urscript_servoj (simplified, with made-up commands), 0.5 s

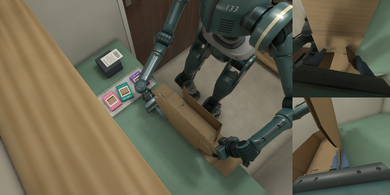R joints 31 -1 -27 54 90 -67 90, 494 100 48, -1 97 -24, 100 0 -4, 3. L joints 10 49 -7 91 76 -87 -91, 423 356 45, 9 -45 -89, 99 -9 14, 92. Torso joints 440. Base. Camera 732 393 1060, -20 -40 -90, -77 63 -10
right: servoj([0.5337, -0.0261, -0.4740, 0.9409, 1.5746, -1.1608, 1.5698])
right: rq_move(249)
left: servoj([0.1722, 0.8543, -0.1206, 1.5831, 1.3216, -1.5203, -1.5946])
left: rq_move(43)
set_torso([0.440])
set_base([0.000, 0.000, 0.0000])

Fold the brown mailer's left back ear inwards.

right: servoj([0.5241, -0.0264, -0.4726, 0.9544, 1.5702, -1.1439, 1.5731])
right: rq_move(255)
left: servoj([0.2429, 0.7943, -0.3450, 1.8710, 0.9183, -1.5738, -1.1298])
left: rq_move(67)
set_base([0.000, 0.000, 0.0002])
